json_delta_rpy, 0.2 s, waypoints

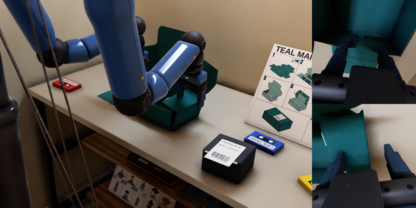R 519 -132 104, 19 11 -98, 2 -99 -11, 76. L 514 123 87, 0 0 -100, -100 -2 0, 59. Base. Camera -430 -801 680, 67 58 -46, 66 -75 2

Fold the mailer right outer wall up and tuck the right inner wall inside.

{"right": {"position": {"x": 1.8, "y": 21.0, "z": -14.4}, "rotation": {"roll": 1.6, "pitch": -2.5, "yaw": 0.0}}, "left": {"position": {"x": -3.8, "y": 0.6, "z": -9.5}, "rotation": {"roll": 0.1, "pitch": 0.2, "yaw": 0.0}, "grip": 0.64}}
